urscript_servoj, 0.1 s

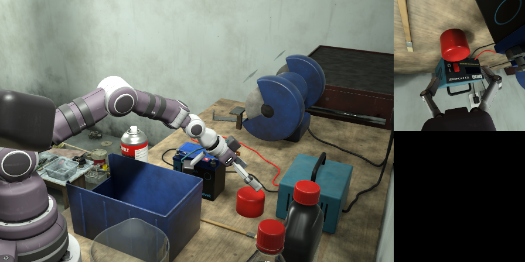R joints -14 63 11 64 23 8 7, 462 84 90, 71 -6 -71, 8 100 0, 85. Camera 94 -650 569, 28 86 -41, 95 -30 2
servoj([-0.2374, 1.1042, 0.1843, 1.1149, 0.4027, 0.1320, 0.1140])
rq_move(20)

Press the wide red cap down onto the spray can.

servoj([-0.2462, 1.2307, 0.1700, 1.0135, 0.3859, 0.1059, 0.1170])
